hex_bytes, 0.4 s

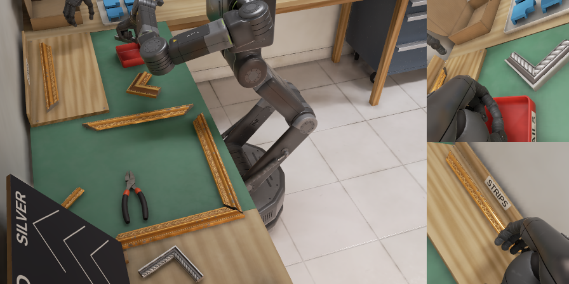R -520 967 1735, 0 100 0, -74 0 -67, 61, tips 15 9 124, 21 85 125, 4 84 125, -13 85 122, -28 87 109. L -326 1045 1693, 0 100 0, 80 0 -61, 0, tips 18 -39 106, 19 -50 107, 7 -44 67, -10 -42 60, -22 -40 54. Base. Camera 1109, 0 69 73, 100 0 0

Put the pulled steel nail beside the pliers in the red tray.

8008008008008008005E98008008008008008008008008008008008008008008008238299D88097F2800FE9800800800800800800800800800800800800800800800800800800
